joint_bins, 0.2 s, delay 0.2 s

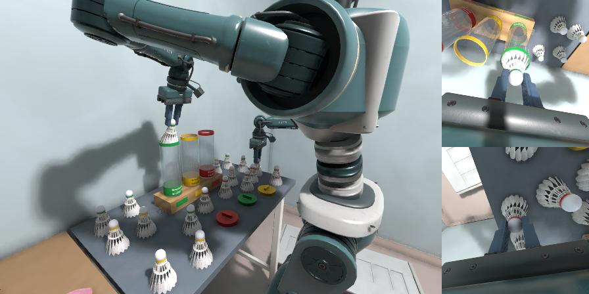R joints 13 53 -28 101 -127 87 -157, 392 -354 83, 1 1 -100, -3 100 1, 24. L joints 108 33 -105 105 -93 77 -107, 495 114 342, 30 1 -96, -2 100 1, 24. Torso joints 483. Base. Camera -77 565 461, 59 -76 -29, -79 -61 0

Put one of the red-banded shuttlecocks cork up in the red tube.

129 130 129 133 130 131 130 47 113 116 127 94 147 133 103 47 128 128 128 128
